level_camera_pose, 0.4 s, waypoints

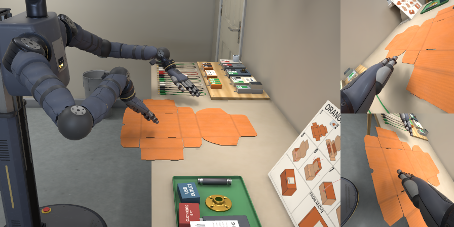R -131 614 1289, -17 98 -13, 71 21 67, 28, tips 56 104 75, 26 141 101, 5 154 102, -17 145 97, -40 122 87. L 54 647 1709, 2 99 -14, -80 10 59, 30, tips 56 -104 74, 27 -144 96, 5 -153 102, -18 -145 97, -40 -123 86. Base. Camera 1505, 1 40 92, 100 -3 0
R467653572483598487571521567028t500500500i500500500m500500500r500500500l500500500 L514662677502599486420510559030t500500500i500500500m500500500r500500500l500500500 B500500500

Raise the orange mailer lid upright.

R456657588493599491554512583029i500502497l500502498 L528666678517595472438532571029r500501501l500499499
